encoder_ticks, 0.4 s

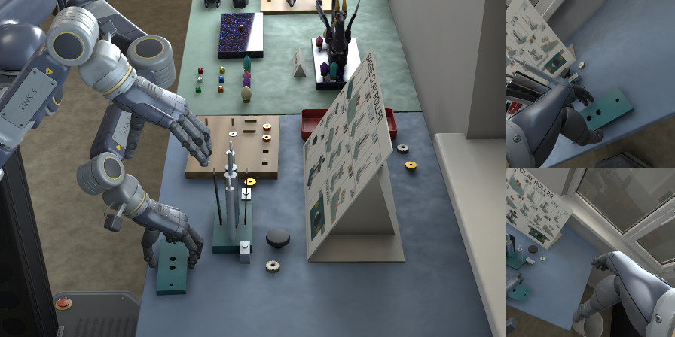R joints 93 93 -40 91 95 -102 1, 361 -471 386, 0 0 -100, 100 0 0, 96, tips 15 -12 123, 21 106 124, 4 106 125, -13 107 122, -28 104 102. L joints -52 78 -100 47 51 -86 110, 323 -300 19, 1 1 -100, -100 -5 -1, 60, tips 15 -10 124, 24 -85 125, 6 -85 125, -10 -40 66, -21 -40 59. Torso joints 546. Base. Camera 531 -1569 1100, -3 83 -56, 100 1 -3
3110,3111,1589,3080,3129,882,2062,96,15,-12,123,21,106,124,4,106,125,-13,107,122,-28,104,102,1457,2933,911,2581,2631,1071,3294,60,15,-10,124,24,-85,125,6,-85,125,-10,-40,66,-21,-40,59,546,0,0,2048

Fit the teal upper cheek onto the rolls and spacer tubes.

3110,3111,1589,3080,3129,882,2062,96,15,-12,123,21,106,124,4,106,125,-13,107,122,-28,104,102,1454,2928,910,2574,2628,1076,3294,38,16,-28,123,23,-74,125,6,-75,124,-10,-40,65,-21,-40,58,546,0,0,2048
